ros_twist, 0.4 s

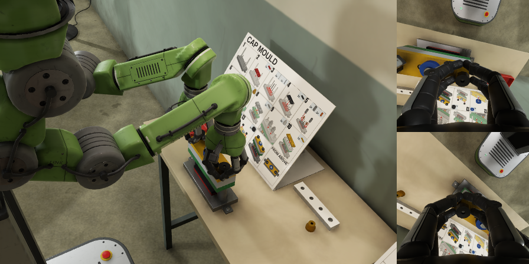R 432 -209 147, -1 1 -100, -63 78 1, 0, tips 18 -6 146, 18 7 146, -18 22 147, -18 -22 146. L 432 -60 147, 0 1 -100, -16 99 1, 0, tips 18 6 146, 18 -7 146, -18 -22 146, -18 22 146. Base. Camera 35 -767 920, 37 63 -68, 87 -48 2

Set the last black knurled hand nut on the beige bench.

right_twist: {linear: {x: 0.034, y: -0.015, z: -0.001}, angular: {x: 0.00, y: 0.00, z: 2.18}}
right_gripper: {position: 0.000}
right_thumb: {thumb_x: 0.000, thumb_y: 0.000, thumb_z: 0.000}
right_index: {index_x: 0.000, index_y: 0.000, index_z: 0.000}
right_middle: {middle_x: 0.000, middle_y: 0.000, middle_z: 0.000}
right_ring: {ring_x: 0.000, ring_y: 0.000, ring_z: 0.000}
left_twist: {linear: {x: 0.021, y: -0.030, z: 0.001}, angular: {x: 0.00, y: -0.01, z: 2.18}}
left_gripper: {position: 0.000}
left_thumb: {thumb_x: 0.000, thumb_y: 0.000, thumb_z: 0.000}
left_index: {index_x: 0.000, index_y: 0.000, index_z: 0.000}
left_middle: {middle_x: 0.000, middle_y: 0.000, middle_z: 0.000}
left_ring: {ring_x: 0.000, ring_y: 0.000, ring_z: 0.000}
cmd_vel: {linear: {x: 0.000, y: 0.000}, angular: {z: 0.000}}
